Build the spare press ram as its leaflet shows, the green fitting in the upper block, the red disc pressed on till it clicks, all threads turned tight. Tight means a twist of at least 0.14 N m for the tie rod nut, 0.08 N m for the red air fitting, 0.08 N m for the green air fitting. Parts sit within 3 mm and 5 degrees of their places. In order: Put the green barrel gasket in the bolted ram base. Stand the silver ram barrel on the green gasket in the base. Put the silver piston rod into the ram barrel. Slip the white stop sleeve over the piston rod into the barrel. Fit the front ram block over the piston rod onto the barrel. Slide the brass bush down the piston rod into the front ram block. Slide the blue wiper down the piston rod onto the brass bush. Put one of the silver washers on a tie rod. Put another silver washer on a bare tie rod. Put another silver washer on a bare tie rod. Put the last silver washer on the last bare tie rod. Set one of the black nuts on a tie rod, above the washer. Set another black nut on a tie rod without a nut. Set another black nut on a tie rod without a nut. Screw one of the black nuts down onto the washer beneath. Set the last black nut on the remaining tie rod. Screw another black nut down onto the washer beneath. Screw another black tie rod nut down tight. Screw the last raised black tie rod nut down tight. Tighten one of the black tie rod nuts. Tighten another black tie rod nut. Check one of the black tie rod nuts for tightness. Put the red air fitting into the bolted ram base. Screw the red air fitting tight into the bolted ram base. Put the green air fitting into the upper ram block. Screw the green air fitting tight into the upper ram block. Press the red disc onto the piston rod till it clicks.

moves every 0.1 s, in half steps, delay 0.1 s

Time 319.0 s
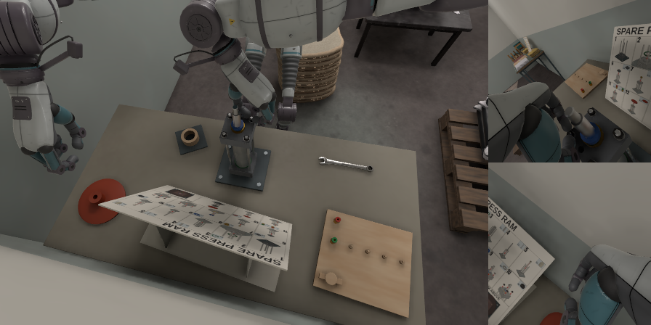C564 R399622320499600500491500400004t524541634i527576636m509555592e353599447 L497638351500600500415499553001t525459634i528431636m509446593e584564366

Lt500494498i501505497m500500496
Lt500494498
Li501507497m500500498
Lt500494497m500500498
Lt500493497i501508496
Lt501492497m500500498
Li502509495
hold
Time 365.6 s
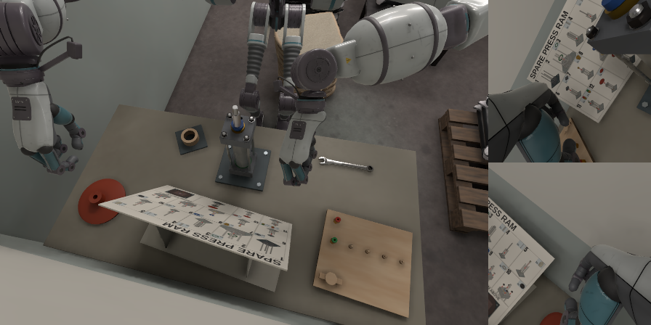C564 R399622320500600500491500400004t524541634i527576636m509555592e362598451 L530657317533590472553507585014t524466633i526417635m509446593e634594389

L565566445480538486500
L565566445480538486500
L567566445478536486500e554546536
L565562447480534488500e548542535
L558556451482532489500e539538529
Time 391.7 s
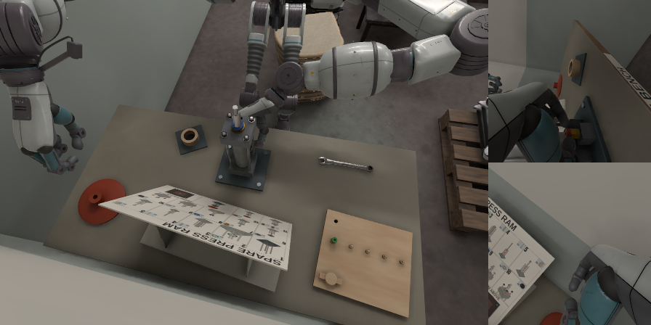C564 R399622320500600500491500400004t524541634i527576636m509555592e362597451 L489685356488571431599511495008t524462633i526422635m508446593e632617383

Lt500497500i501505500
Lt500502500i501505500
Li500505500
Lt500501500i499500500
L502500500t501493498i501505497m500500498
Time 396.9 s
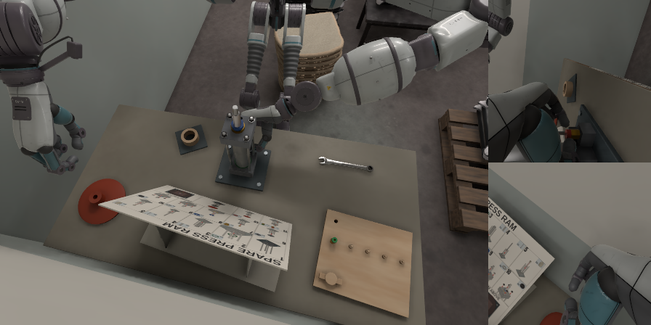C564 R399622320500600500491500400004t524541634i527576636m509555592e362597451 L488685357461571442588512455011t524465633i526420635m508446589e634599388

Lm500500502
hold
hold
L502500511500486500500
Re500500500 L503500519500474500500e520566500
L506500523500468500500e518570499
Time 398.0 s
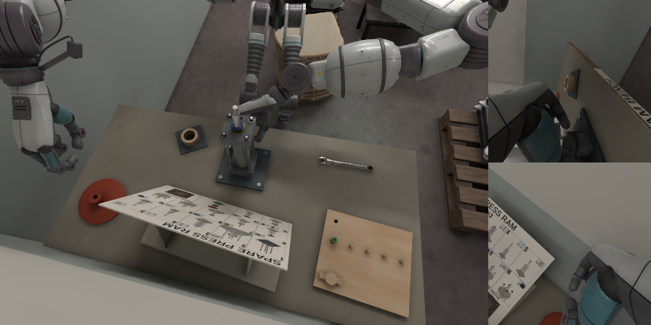C564 R399622320499600500491500400004t524541634i527576636m509555592e362597451 L488685362476571434597511477004t524460633i526424635m508446593e636615386

L488506490
L498500479t500497500i500505500
L529498477t500497500i501505500
L557500476t498498501i500505500
L555500490t497500502i501505500
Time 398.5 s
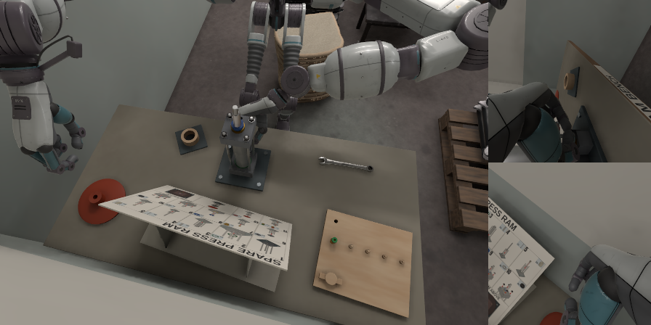C564 R399622321500600500491500400004t524541634i527576636m509555592e363597451 L489685360476571434597511477000t527452631i527431635m508446593e635615386

L525502507t499498501i500502499
L480504511t500496500i501504497e482502485
L442502516t500499500i500501499e442508461
L447502501t501494496i502509496m500500498e449504466
L478500486t502488492i503516491m500501496e484498487
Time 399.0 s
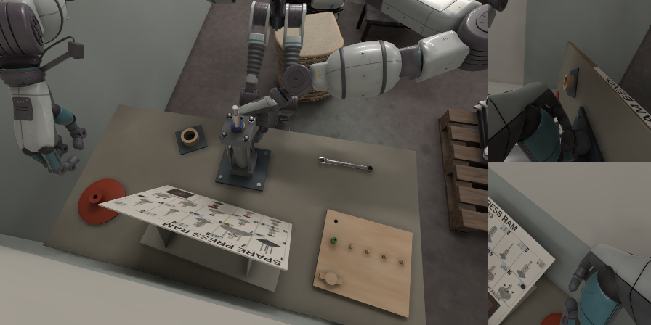C564 R399622320499600500491500400004t524541634i527576636m509555592e363597451 L487686362476571434597511477000t524451633i527432635m508446593e636616386

L530498479t503482489i504519488e529488518
L563500479t502483491i503517490m500500496e556490539
L556498492t501490494i502512493m500500496e550494538
L523500510t501495496i502508496m500500496e520502516
L474506522t500499498i501503498m500500496e477512484
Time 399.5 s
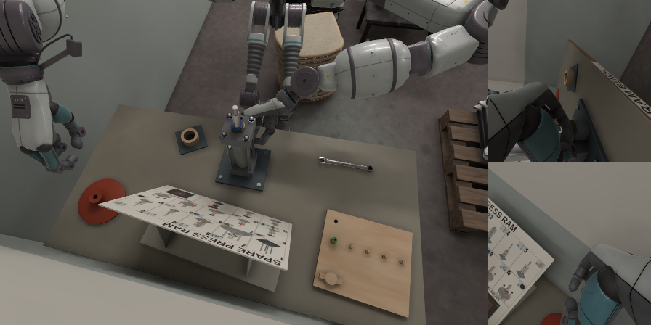C564 R399621320499600499491499400004t524541634i527576636m509555592e362596451 L495685359476571434597511477000t525449631i528435634m509446586e641614390

L438502517t499503500i500499500m500500496e448510460
L447498501t499503501i499497501m500500496e449504466
L482502485m500499498e480500488
L531494475t501498499i501502499m500499501e527488519
L563500479t500494497i501507496m500499503e556490539
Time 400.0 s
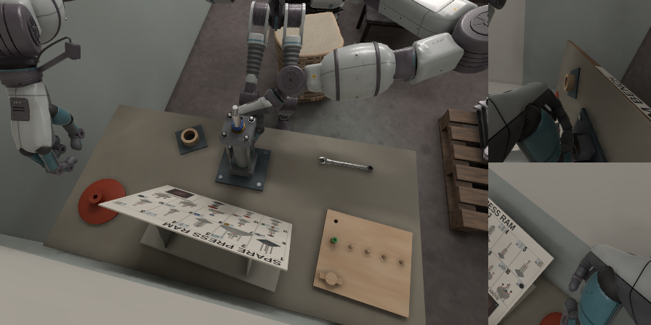C564 R398622320500600500491500400004t524541634i527576636m509555592e362597451 L486686360476571434597511477000t526451631i528433635m509446581e633616384

L556502492t499501500i501502498m500500504e552492536
L527500509t499509502i499492501m500500507
L497500518500496500500t499515503i499484502m500500508
L482488511500492500500i497486502m500500507
L478490510500488500500i498493500
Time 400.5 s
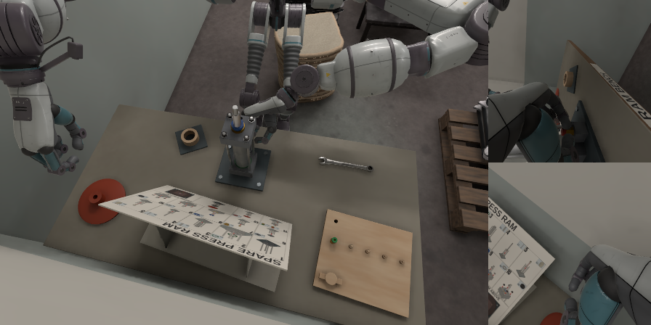C564 R399622320499600500491500400004t524541634i527576636m509555592e363597451 L494685360477571433597511479006t524460632i528423635m509446590e641615390

L482490507500486500500i499499500
L486494499500484500500t500500501
L492496490500484500500t500499500i500501500
L493498484500486500500
L493500481500490500500
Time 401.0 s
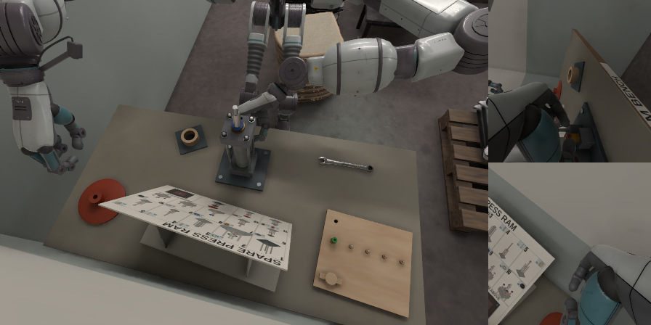C564 R399622320499600500491500400004t524541634i527576636m509555592e363597451 L490683360486571431599511491011t524464633i526420635m509446593e635618385

L496500479498494500500t500499500i500501500
L495502481
L498506487e494496497
L499508496e500496498
L500506500e500502500
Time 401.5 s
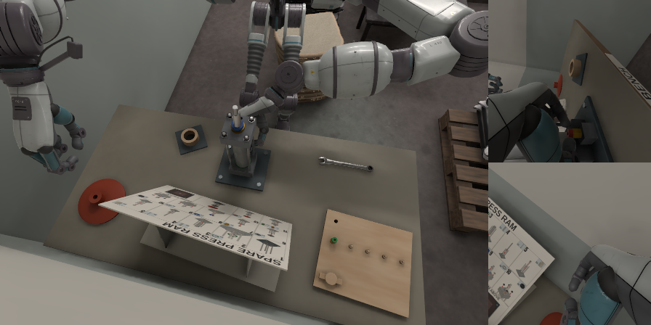C564 R399622320499600500491500400004t524541634i527576636m509555592e362597451 L489684356489571431599511495010t524463633i526420635m509446593e632619383

hold
hold
hold
Li500502500
Lt500496500i500505500
L500500500502502500500i500505500
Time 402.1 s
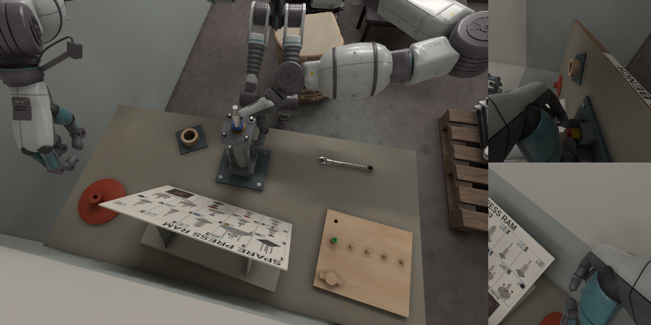C564 R399622320500600500491500400004t524541634i527576636m509555592e362597451 L489685356488571430599511495009t524463633i526422635m509446593e632619383

Lt500496500i500505500
Lt500502500i501505500
Li501505500
Lt501498498i501503498
Lt501489496i501509495m500500497
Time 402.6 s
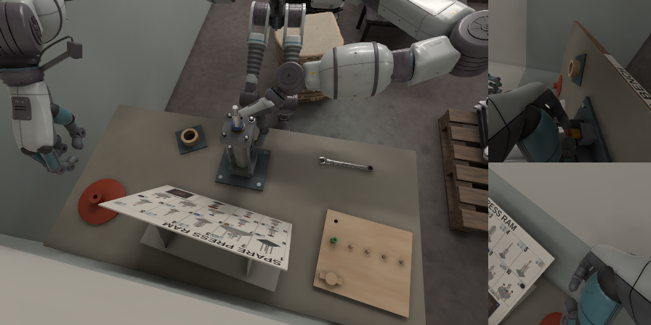C564 R399622320500600500491500400004t524541634i527576636m509555592e362597451 L489685356488571431599511494004t524462633i527429636m509446593e632618384

Lt502483492i503514491m500501496
Lt501487495i502511494m500500496
Lt501490497i501509496m500500496
Lt500489495i500511494m500500496
Lt501491496i502509495m500500496
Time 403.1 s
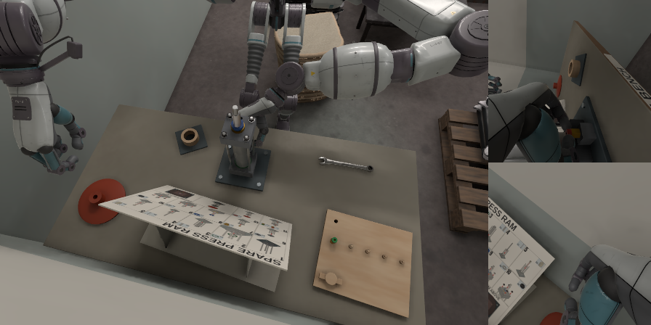C564 R399622320500600500491500400004t524541634i527576636m509555592e362597451 L489685356488571431599511494001t524459633i527429635m509446587e632618384

Lm500500496
Lm500500496
Lm500500496
hold
Li501509495m500499498
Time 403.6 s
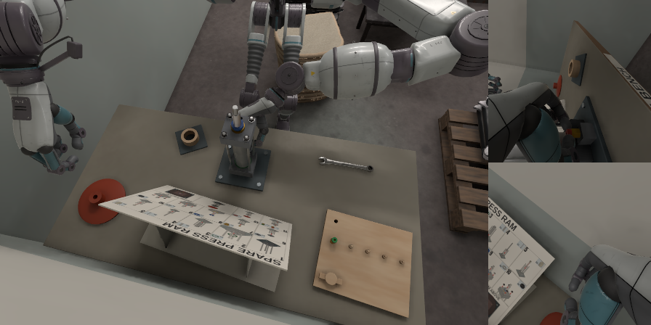C564 R399622320500600500491500400004t524541634i527576636m509555592e362597451 L489685356488571431599511494001t524459633i528429635m509446581e632618384

hold
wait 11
L500500500500512500500
L500500500500522500500
L500502500500528500500t501490495i502510495m500499499
L500502500500528500500t501488494i502511494
